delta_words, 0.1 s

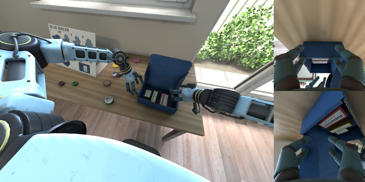R 219 417 287, -26 71 66, -93 0 -36, 45, tips 19 -31 131, 19 30 131, -19 31 131, -19 -38 131. L 3 460 344, 41 90 -16, 35 0 94, 77, tips 19 47 131, 19 -47 131, -19 -46 131, -19 46 131. Base. Head 20 55. Camera 535, 0 82 57, 100 0 0

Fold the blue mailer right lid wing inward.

R left 14 up 1 away 20 ccw 1 open 1t500500500i500500500m500501499r500514499 L right 2 down 10 near 1 tipleft 1 open 1t500500500i500499500m500505501r500494501 B500500500
